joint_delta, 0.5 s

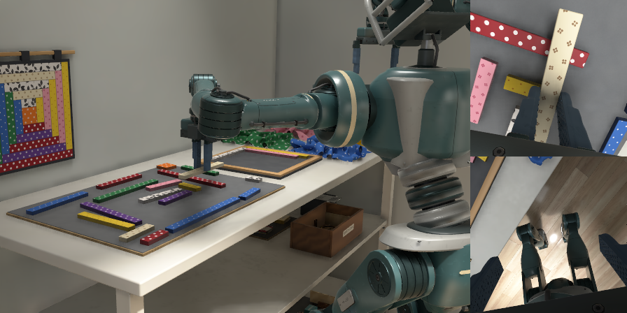R joints 140 21 -99 93 -43 98 -108, 350 -47 312, 0 0 -100, 0 -100 0, 110. L joints 87 113 -80 122 -86 96 -39, 244 498 72, 0 1 -100, -74 -67 0, 21. Torso joints 266. Base. Camera -1129 782 419, 94 -26 -22, -26 -97 1

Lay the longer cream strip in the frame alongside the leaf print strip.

L468247536385477512636495 B500500500
